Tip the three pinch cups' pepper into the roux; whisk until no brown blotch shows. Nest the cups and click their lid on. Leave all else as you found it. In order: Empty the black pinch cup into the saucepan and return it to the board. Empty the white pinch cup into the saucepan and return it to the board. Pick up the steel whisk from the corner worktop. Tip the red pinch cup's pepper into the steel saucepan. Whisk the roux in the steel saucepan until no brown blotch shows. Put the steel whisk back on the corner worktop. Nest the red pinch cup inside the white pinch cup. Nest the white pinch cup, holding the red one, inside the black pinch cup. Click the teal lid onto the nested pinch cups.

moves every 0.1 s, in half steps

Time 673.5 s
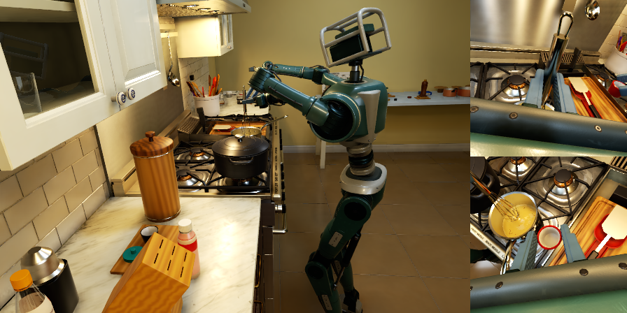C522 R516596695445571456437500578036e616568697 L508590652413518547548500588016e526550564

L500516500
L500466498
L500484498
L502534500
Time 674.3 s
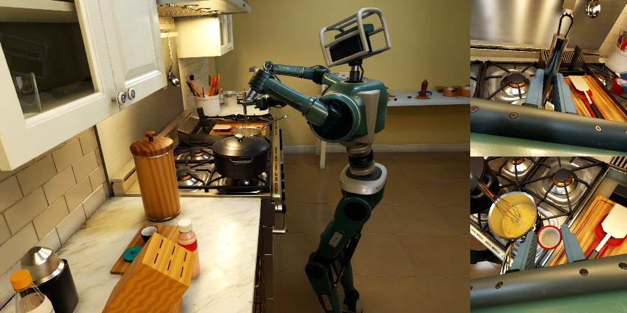C522 R517596696444571457439500579036e619568698 L507590652414518547548500588016e526550564

R562504519500534500500 L500440500
R582510523500546500500 L498424498
R594510522500550500500 L497412484
R596514522498550500500 L493408466
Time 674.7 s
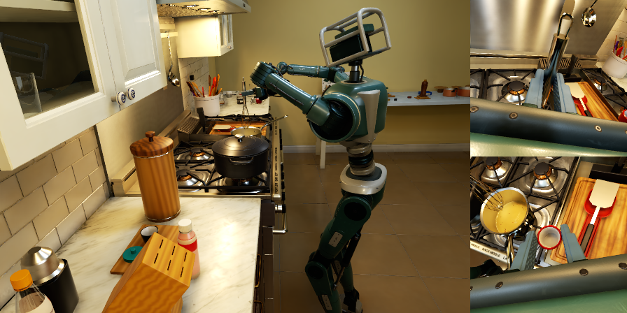C522 R532598700433571476465499594036e642568702 L507575651414518547548500588016e527543559

R594518522498548500500 L483420441
R588520521498544500500 L478440426500500502500
R557514511500528498500 L483466445
R520506504500510498500 L494488478
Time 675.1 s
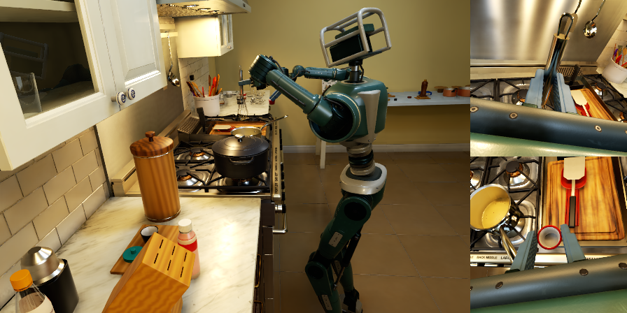C522 R549601704429570496494500600036e662573701 L504562638414517547548500588016e526536544

R500502502 L498500500
hold
R500500498500500500500
R518504503500510500500 L496492480
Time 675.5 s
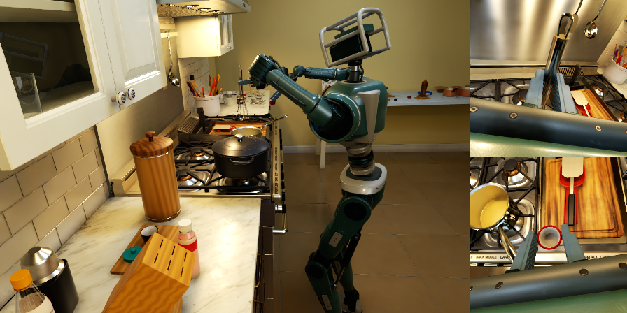C522 R549601704429571496495500600036e662573701 L504562638413518547548500588016e526536544

R553516516500528500500 L483480441
R584524523500542500500 L474472406
R598528522500548500500 L473472390
R588528521500546500500 L473478390
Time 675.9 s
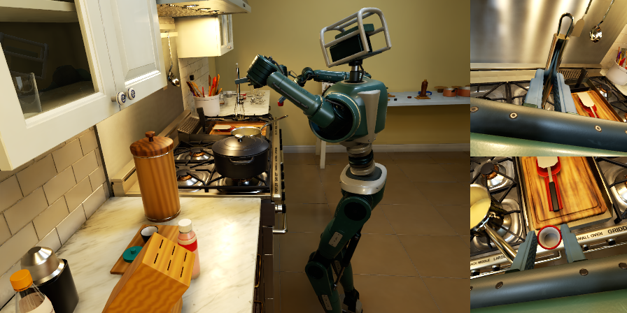C522 R564605708430570514520500598036e676579696 L500558622414518547548500588016e523536526

R568526518500538500500 L469484392
R543518512500524498500 L469490392500498500500
R521510506500512498500 L469494388500496498500
R506502501 L469496388501494494500
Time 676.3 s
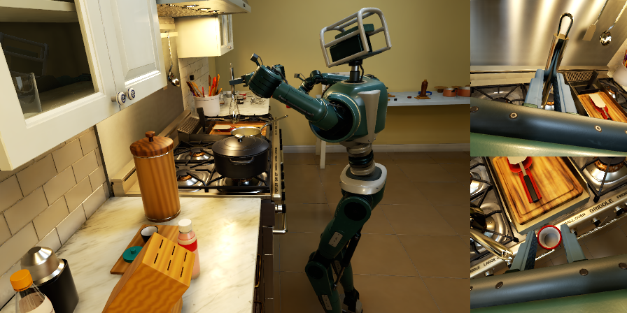C522 R574609711435571528539500592036e684584692 L494556599414518547547499588016e524543501

L469498386503492490500e529554389
L469502386505488486500e534556401
L470508384506484477500e537556415
L471514386510480471500
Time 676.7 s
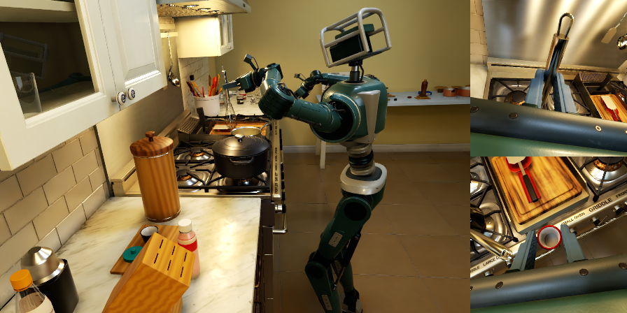C522 R574609711435571528539500592036e684584692 L488556576413526541540491591016e531554479

L471516386509476469500
L471518386509474467500
L472520384509476467500
L475524386509476467500
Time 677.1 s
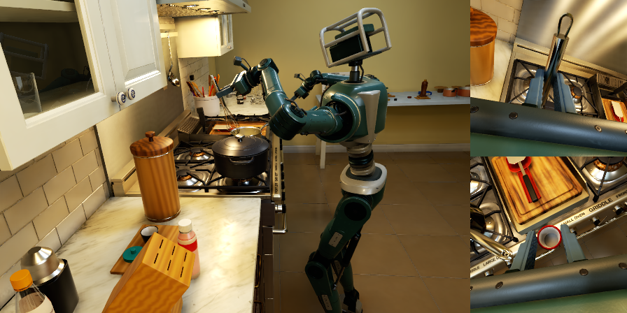C522 R574609711435571528539500592036e684584692 L482560552415544530521477595016e537567468

L475528386511476467500
L475530388511476467500
L475534390509476467500
L477538390509474465500
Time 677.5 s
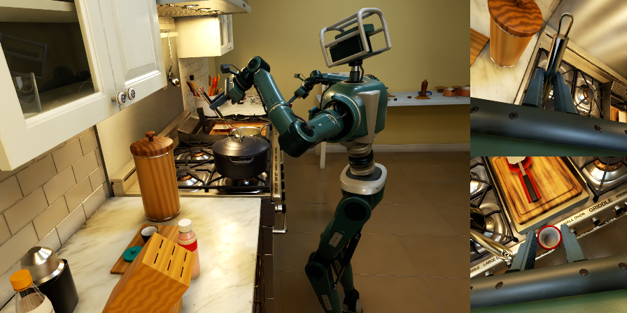C522 R574609711435571528539500592036e684584692 L477566529424562520499467594016e543577462

L477540394509474467500
L479542395511476467500
L481546397511476465500
L481550397511474463500
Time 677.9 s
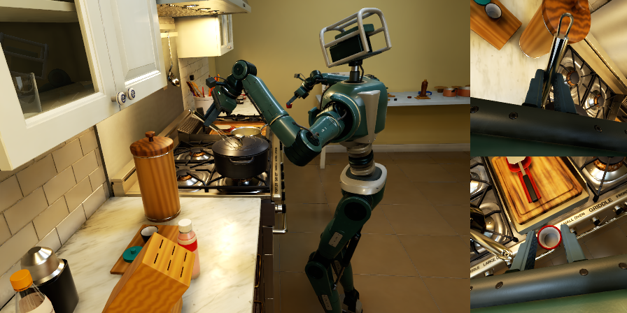C522 R574609711435571528539500592036e684584692 L473575507438577514474463589016e546583460

L482558401511474463500
Re500498500 L484564405511472463500e500512500
L486568409511472463500
L487572415511472461500
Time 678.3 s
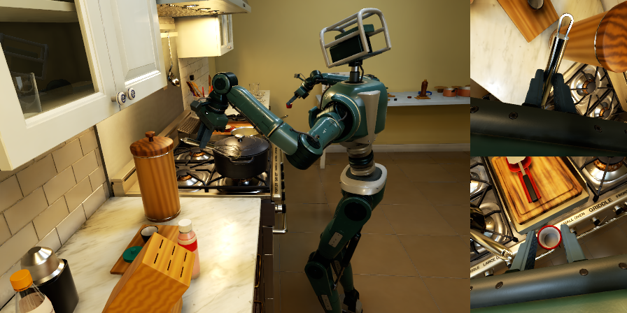C522 R574609711435571528539500592036e684584692 L469588487459590511448466579016e547585460

L490580423511472459500
L492584430511472459500
L493590440513470459500
L496598452513470459500
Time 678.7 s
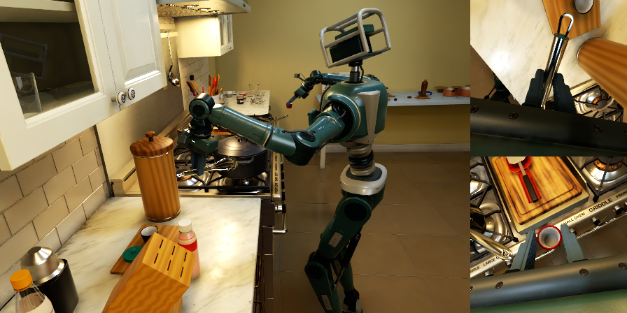C522 R574609711435571528539500592036e684584692 L467606472486598514425480563016e544581461

L499604468513470459500
L502598478511474463500
L503578486510478471500
L501548492506486481500
